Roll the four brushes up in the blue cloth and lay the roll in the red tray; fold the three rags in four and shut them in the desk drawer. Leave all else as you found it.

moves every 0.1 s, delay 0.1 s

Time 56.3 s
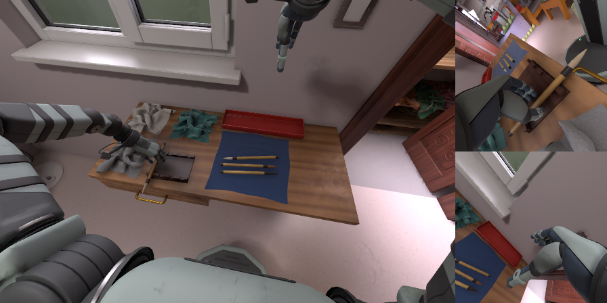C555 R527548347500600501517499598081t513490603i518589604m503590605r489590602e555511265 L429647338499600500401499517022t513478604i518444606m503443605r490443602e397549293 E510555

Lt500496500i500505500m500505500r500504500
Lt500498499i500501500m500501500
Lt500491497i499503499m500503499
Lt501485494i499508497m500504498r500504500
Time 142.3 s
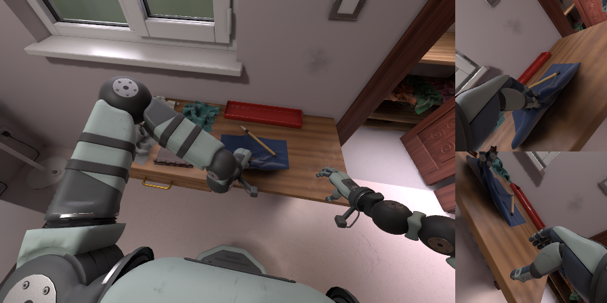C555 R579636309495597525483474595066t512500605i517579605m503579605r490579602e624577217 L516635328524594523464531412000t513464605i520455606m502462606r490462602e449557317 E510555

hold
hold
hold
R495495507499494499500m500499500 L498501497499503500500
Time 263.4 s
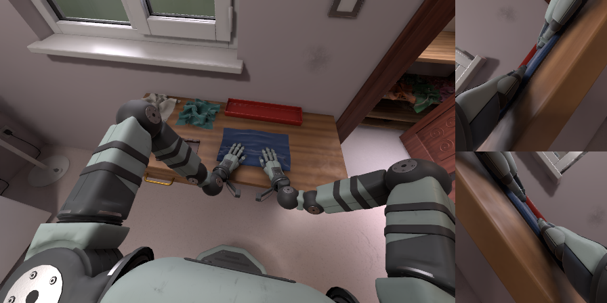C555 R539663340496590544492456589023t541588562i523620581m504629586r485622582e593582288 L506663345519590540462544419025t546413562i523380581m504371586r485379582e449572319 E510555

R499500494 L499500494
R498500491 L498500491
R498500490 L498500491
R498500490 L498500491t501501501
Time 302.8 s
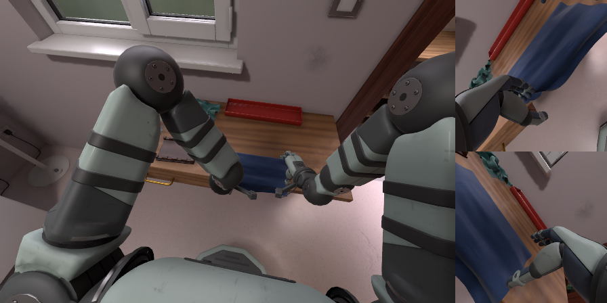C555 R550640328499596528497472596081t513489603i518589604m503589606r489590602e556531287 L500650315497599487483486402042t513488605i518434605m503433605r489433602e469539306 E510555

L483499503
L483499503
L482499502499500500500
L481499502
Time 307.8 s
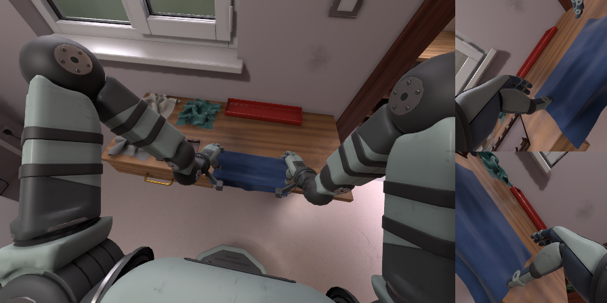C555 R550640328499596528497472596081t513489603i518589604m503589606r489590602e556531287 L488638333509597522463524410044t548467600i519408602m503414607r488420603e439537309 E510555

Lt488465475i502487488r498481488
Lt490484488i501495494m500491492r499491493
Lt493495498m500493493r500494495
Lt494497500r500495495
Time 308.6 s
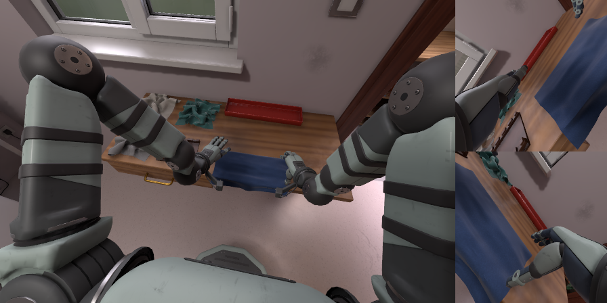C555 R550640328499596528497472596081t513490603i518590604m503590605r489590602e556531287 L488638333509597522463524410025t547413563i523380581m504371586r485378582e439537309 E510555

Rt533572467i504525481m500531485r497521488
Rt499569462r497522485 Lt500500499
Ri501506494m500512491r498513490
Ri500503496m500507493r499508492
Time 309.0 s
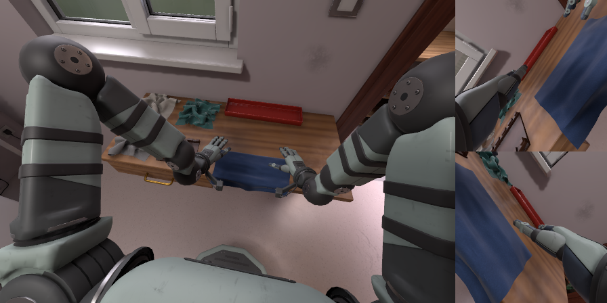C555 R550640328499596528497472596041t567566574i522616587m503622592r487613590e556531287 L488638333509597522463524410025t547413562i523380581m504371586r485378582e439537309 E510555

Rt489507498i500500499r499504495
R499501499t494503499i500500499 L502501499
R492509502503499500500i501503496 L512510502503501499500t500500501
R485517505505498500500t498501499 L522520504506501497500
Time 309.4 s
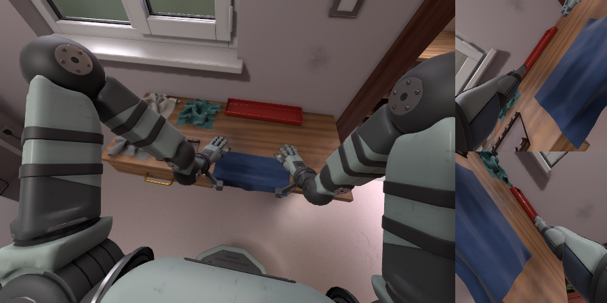C555 R550640328499596528497472596024t548586563i522616587m503629586r485621582e556531287 L488638333509597522463524410025t547413562i523380581m504371586r485378582e440538309 E510555

R483521506506498500500 L526525505507502497500e524535517
R484520505507498501500 L524523505507502497500e522532513
R486518503507498501500i500503496 L520520504508502496500
R488517502507499500500 L516519501508502496500
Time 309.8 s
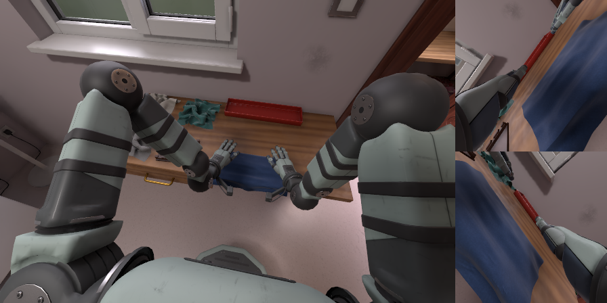C556 R543648330498593536494464593024t546587562i522618585m503629585r485622581e552542294 L498648336514594531462534414025t547413563i523380581m504371586r485378582e449550315 E510555

R491516502506499500500 L512517500506501497500
R494515502504499500500 L509516500504501498500
R495513502502499500500 L506514500t501500500
R496512501 L504513499501501500500
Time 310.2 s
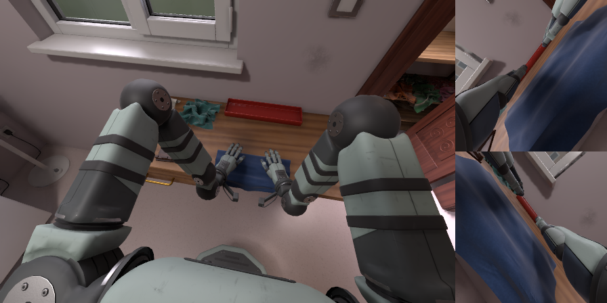C555 R539656332496590543493457590024t546587562i522618584m503629585r485622581e550553298 L503656338518590539462543418025t547413563i523380581m504371586r485378582e460558316 E510555

R497511500 L502511499
R499510500 L502509499
R499506499 L501505499t499499500
hold
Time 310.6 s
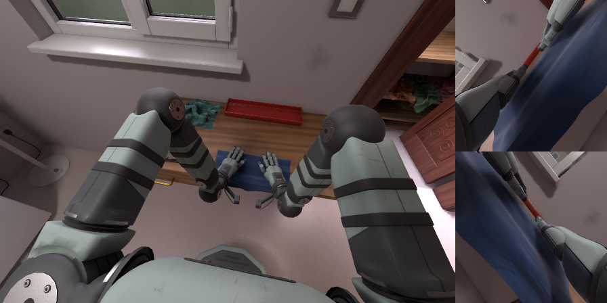C555 R538660333496590544492456590024t546587562i522618584m503629585r485622581e550559299 L505660338519590539462544418025t548413563i523380581m504371586r485378582e465562316 E510555

Ri500500499
hold
Ri501500498
hold
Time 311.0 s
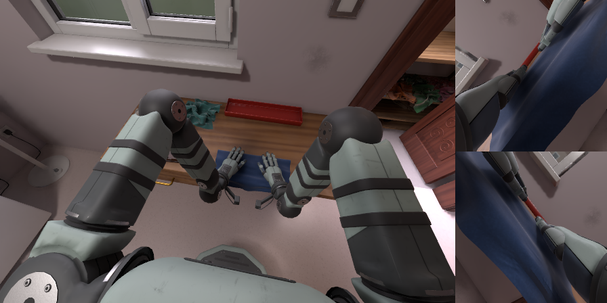C555 R538661333496590544492456589024t546587562i522619584m503629585r485622581e551560300 L505662338519590539462543418025t547413563i523380581m504371586r485378582e465563316 E510555

Ri501501497
Ri501501497 L500500499
R500501499i501501496 L500501499
Ri501502495 L500501499
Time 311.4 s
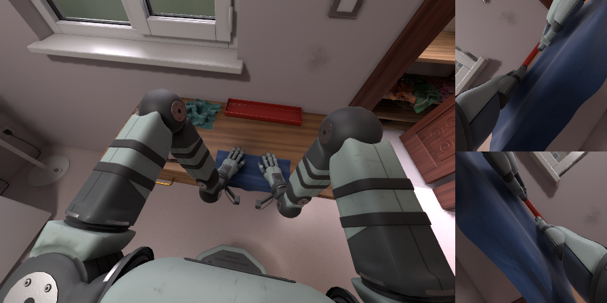C555 R538661333496590544492456589024t546587562i522619583m503629585r485622581e550559300 L505662338519590539462543418025t547413563i523380581m504371586r485378582e465563316 E510555

R500500500i500502495 L500501500
R501500503i500501500 L501501502
R501500505i499499502 L501501505
R501501507i499498503 L501501506
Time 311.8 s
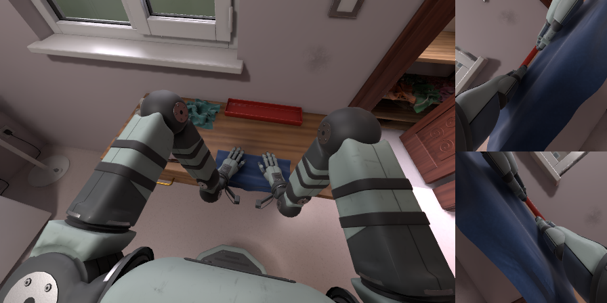C555 R538662334496590544492456590025t546587562i523621580m503629585r485622581e550560300 L505662339519590539462543418025t547413563i523380581m504371586r485378582e466563316 E510555

R501501508i500500501 L501501507
R502501508 L502500509
R502501510 L502500510
R502501511 L502501511
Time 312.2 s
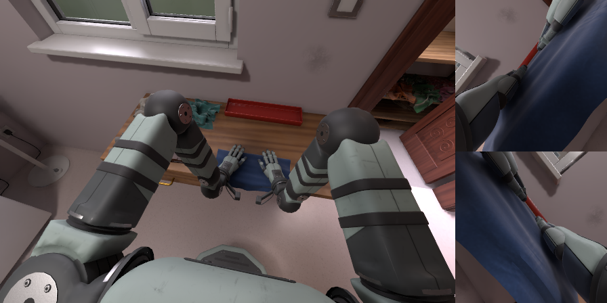C555 R539662338496590544492456590025t546587562i523621581m503629585r485622581e550560300 L506663342519590539462543418025t547413563i523380581m504371586r485378582e468563315 E510555

R502501511 L502501511
R502501511t501500501i500500499 L502501511
R502501511 L502501511
R501501511i500500499 L502501511
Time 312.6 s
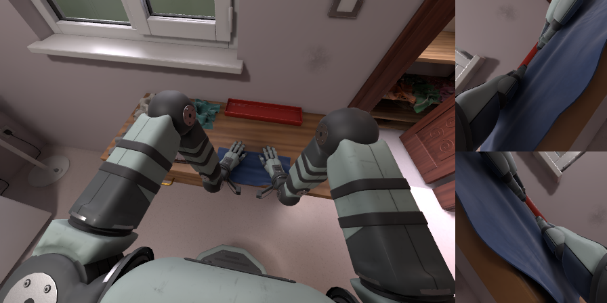C555 R540662342496590544492456589024t546588562i523621581m503629585r485622581e550560300 L506664347519590539462544418024t547413562i523380581m504371586r485378582e470562314 E510555

R501501511t501499502i500500501 L502501511
R502502511t501499502i500500501 L502501511
R502502511 L502501511
R502502511i500500499 L501502511
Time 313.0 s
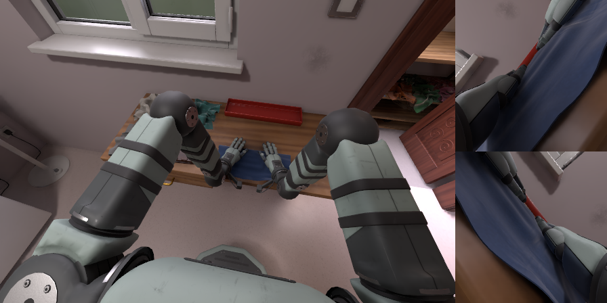C555 R540662348496590544493456589025t547587562i523621581m503629585r485622581e550560300 L508664353519590539462544418024t547412562i523380581m504371586r485378582e471562314 E510555

R502502511i500501498 L501502512t500501501
R502502511 L502502511
R502502511i500501499 L502502511
R502502511 L502502511t500500501
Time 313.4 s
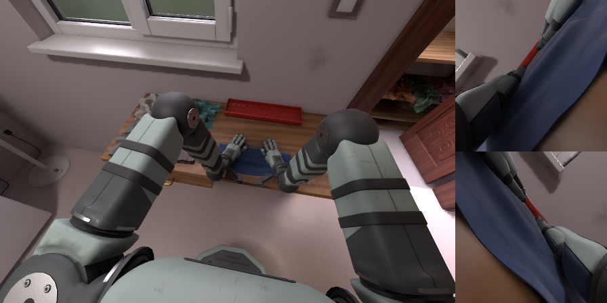C555 R541662353496590544493456589024t546587562i522620583m503629585r485622581e550561300 L508664357519590539462544418024t546413562i523380581m504371586r485378582e472563314 E510555

R502502511i500501498 L502502511
R502502511i500502498 L501502511t500500501
R502502511 L501502511t499501502
R502502511i500501498 L501502511t500501502
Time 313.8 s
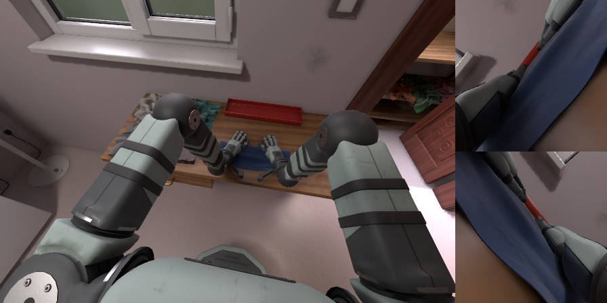C555 R542662359496590544493456589025t546587563i522620582m503629585r485622581e550562300 L510664363519590539462544418024t547413562i523380581m504371586r485378582e472564314 E510555

R502502511t501499501i500501498 L501501511
R502501511 L501502511t500501501
R502501511i500501499 L501502511
R502502511i500502498 L501502511
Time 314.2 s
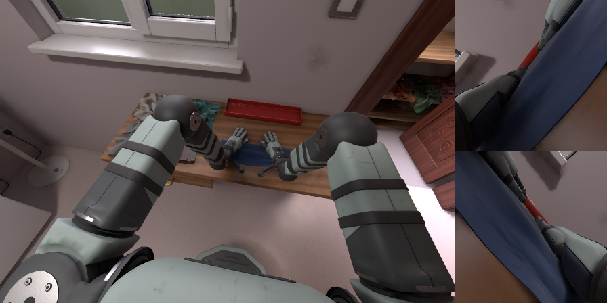C555 R543662364496590544493456590025t547587563i522620583m503629585r485622581e551563300 L510664368519590539462543418025t546413563i523380581m504371586r485378582e472565314 E510555

R502502511i500501498 L502502511t501500500
R502502511t501500500i500502498 L502502510
R503502511 L502502511t500499499
R503502511i500501498 L501502511
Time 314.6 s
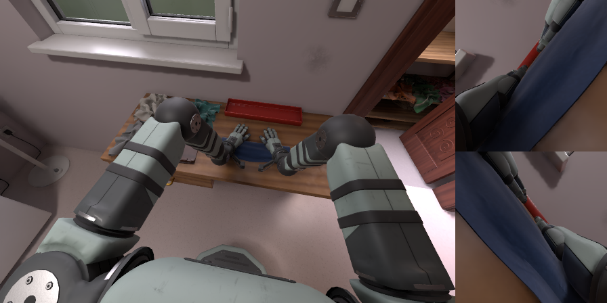C555 R544662369496590544493456590026t548587563i522620582m503629585r485622581e552565301 L511664373519590539462543418025t547413563i523380581m504371586r485378582e472566314 E510555

R502502511i500501498 L501502511t500500499
R502501511t499501499 L501501511
R502501511i500501499 L501501511
R502501511i500502498 L502502511t501500500
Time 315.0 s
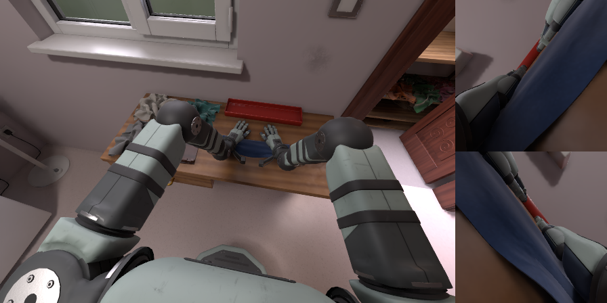C555 R545662373496590543493456590025t548587563i522620583m503629585r485622581e552567301 L512664378519590539462543418024t546413562i523380581m504371586r485378582e472568314 E510555

R502501510 L502501510
R501501506i501502498 L501501506
hold
Rt499500500i500501499
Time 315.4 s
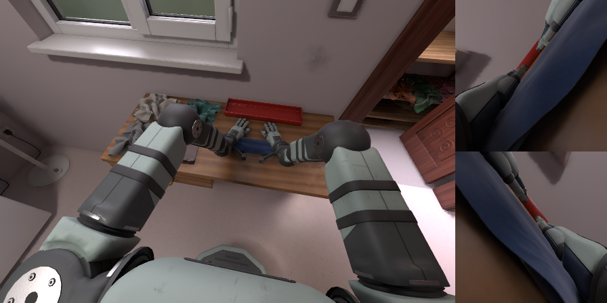C555 R545662377496590543493456590025t547587562i523621581m503629585r485622581e552569301 L513664382519590539462543418025t547413562i523380581m504371586r485378582e472571314 E510555

R500500499
Lt499500500
hold
hold
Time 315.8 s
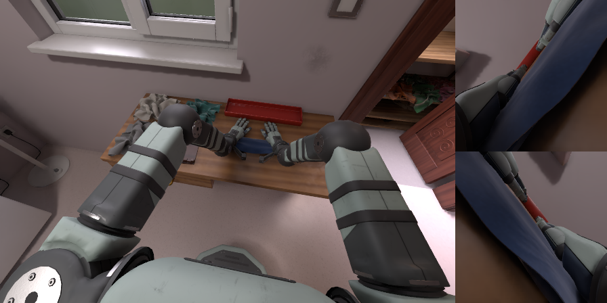C555 R546662377496590543493457590025t546588562i522622580m503629585r485622581e553569301 L513664382518590539462543418024t547413562i523380581m504371586r485378582e472571315 E510555

hold
R500496499t501500501 L499495498
R500491499 L499490498
R499486498500500501500 L499485498
R500483496498501501500 L498482496498498500500
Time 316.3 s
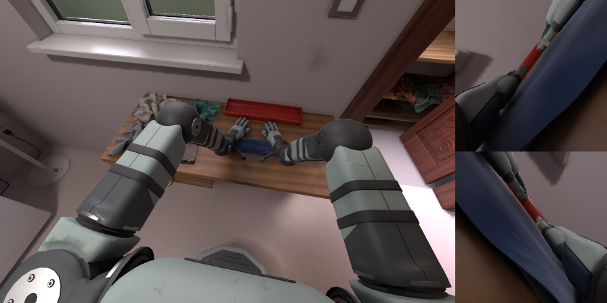C556 R546661377497590543493457590026t547587563i522622580m503629585r485622581e553567300 L513662382519590539462543418025t546413562i523380581m504371586r485378582e472569314 E510555

R502480490493503502500 L494478491494496500500
R504478483489505503500 L490477486489494500500
R505476479488507504500 L488477482487493500500
R504477479488507504500 L489478481487493500500
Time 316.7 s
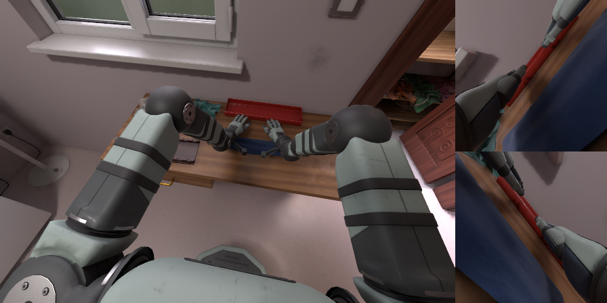C556 R546653373495594535497465594026t547587563i522622580m503629585r485622581e553556298 L510654378517593532466536413025t546413562i523380581m504371586r485378582e470558313 E510555

R502479481488507505500 L491480482487493500500
R502481483488507505500 L492481485487493499500
R501482485489508505500 L494482486487492499500
R501484486490507505500 L495484488488493499500
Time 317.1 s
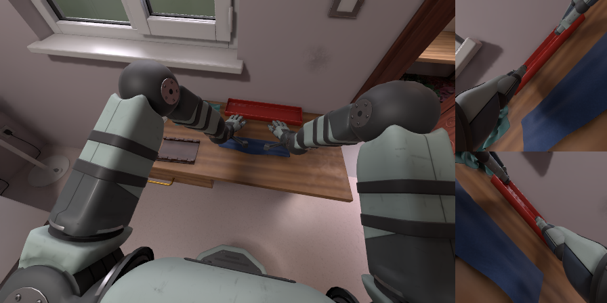C555 R548646366492597521508480598026t547587563i522622580m503629585r485622581e555543294 L507647371515597517475520405025t546413562i523380581m504371586r485378582e466545310 E510555

R500490491493504503500 L497490492493496500500
R500496497497502501500
hold
hold
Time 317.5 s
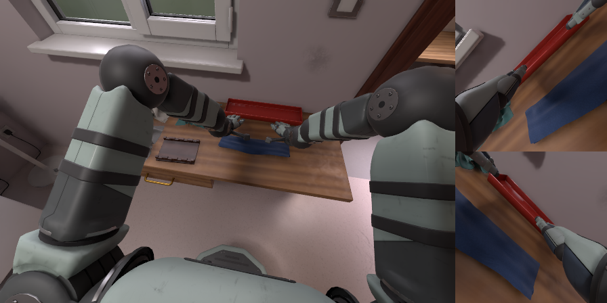C555 R548641361487599510517493598026t547587563i522622580m503629585r485622581e556538291 L505641367515599505483508402025t546413562i523380581m504371586r485378582e464540309 E510555

hold
hold
Rt503499501i500499502m500499501
Rt516484509i499492509m500494505r500498502
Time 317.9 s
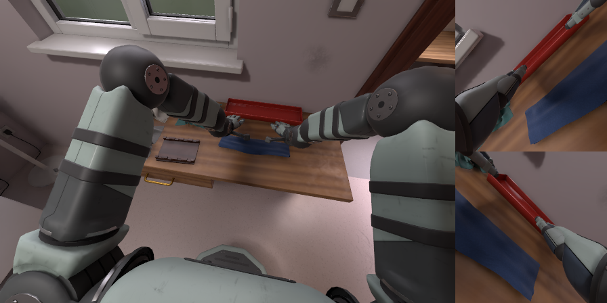C556 R548641361487599510518493598026t547587563i522622580m503629585r485622581e555538291 L505641367515599505482508402025t546413562i523380581m504371586r485378582e464540308 E510555

R500499499t518460525i497483516m500484513r502491509 L500499499
Rt499437536i496476518m500471516r503484514
Rt463425533i497477515m500471513r503479514
Rt451440518i498484509m500480507r503478512
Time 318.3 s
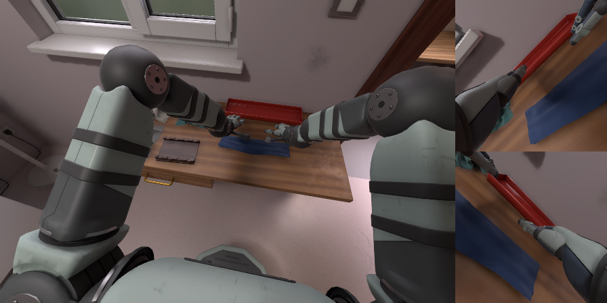C556 R548640361487599510517493598045t564551586i520605596m503612599r487613590e555538291 L505641367515599505482508402025t546413562i523380581m504371586r485378582e464540308 E510555

Rt465465503m500489502
Rt485483497r501492503
Rt492493498
Lt503502501i500501502
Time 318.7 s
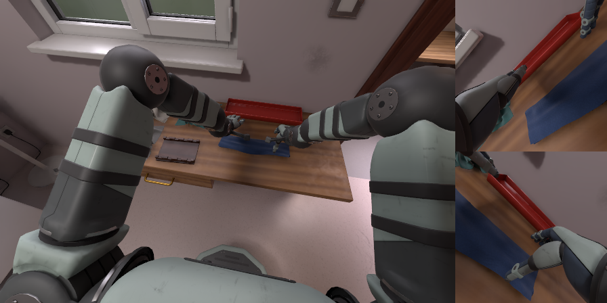C555 R548640361487599510517493598081t518492604i518588605m503590605r490591602e555538291 L505641367515599505482508402025t546413562i523380581m504371586r485378582e464540308 E510555

Lt516516510i498508509m500505505r500502502
Lt518540525i497518516m500514512r501509509
Lt500563537i496524518m500527517r503517514
Lt464575532i497522513m500527513r503524516
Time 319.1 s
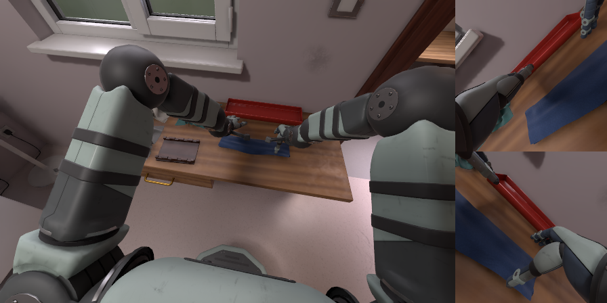C555 R548640361487599510517493598081t513489603i518588605m503590605r490590602e555538291 L505641367515599505482508402033t561428573i521388590m504377592r486381585e464540308 E510555

Lt454560517i498515507m500524507r502516509
Lt463532504i499507503r502514506
Lt480516498r501508503
Lt491508498
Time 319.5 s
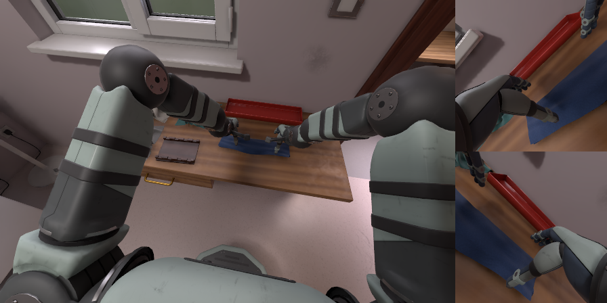C555 R548640361487599510517493598081t513489603i518588605m503590605r490590602e555538291 L505641367515599505482508402079t526500606i518410603m504407605r489403600e464540308 E510555

Lt495505498
Lt498502499
R494499500500500499500t500503501i500497501m500496500r500496500 L492497498
R482499502498500497500i500499501m500499501r500495500 L476493497499499501500
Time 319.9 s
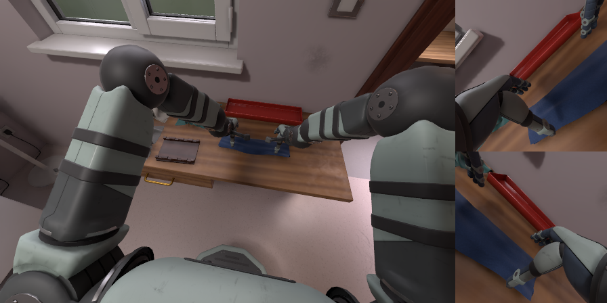C555 R548640361487599510517493598081t513489603i518588605m503590605r490590602e555538291 L505641367515599505482508402081t512510603i518411604m504410605r489409602e464540308 E510555

R472499503497500496500t500511503i500494502m500496501 L462490496499499503500
R469499503496500495500t500502501i500499500m500497500 L458489496498500503500
R473499503497500495500t500506502i500498501m500498500e484508503 L461489496498500503500
R478499503497500496500t500515502i500492501m500496500e492509504 L465489496499500504500
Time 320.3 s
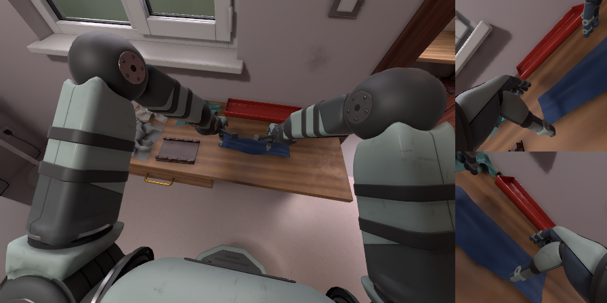C556 R540640362491599507517495598077t513496605i518583606m503586606r490585602e547539291 L494639366512599504483506402081t512510603i518411604m504410605r489409602e456534307 E510555

R483500503497500497500t500498499i500501499m500500499e497509504 L469490495499500504500
R485502502498500498500i500504499e498511505 L471490496499500504500
R487504501500500498500m500501500e499512506 L471490496499500503500
R488506501500500498500e498513506 L473489496499500503500
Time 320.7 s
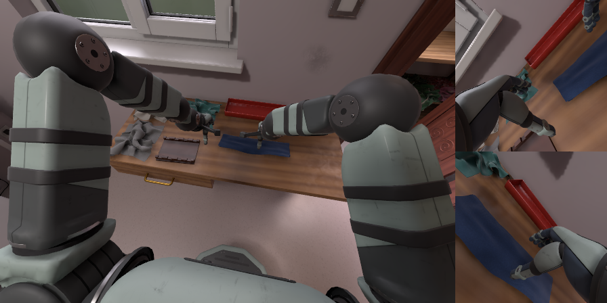C555 R530640364497600502517499598073t513498605i518582606m503584605r490585602e544541293 L478634364506600502483503402081t512511603i518411604m504410605r489409602e448529304 E510555

R489507501e497513506 L474490496499499503500
R492509500499500499500e497513505 L476491497499499504500
R495508500e498511504 L483492497499500503500
Re499508503 L492495498
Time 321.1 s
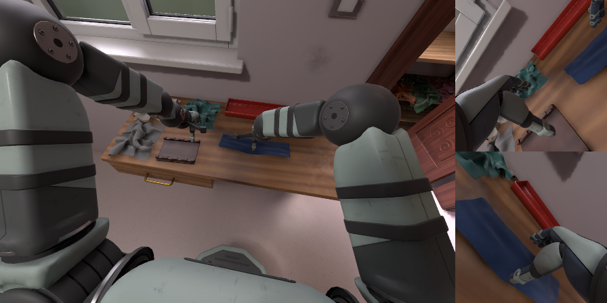C555 R526643364499600501517499598078t513494604i518585606m503584605r490585602e544546295 L468630363503600501483501401081t512511603i518411604m504410605r489409602e442525300 E510555

hold
hold
hold
hold
R501499499
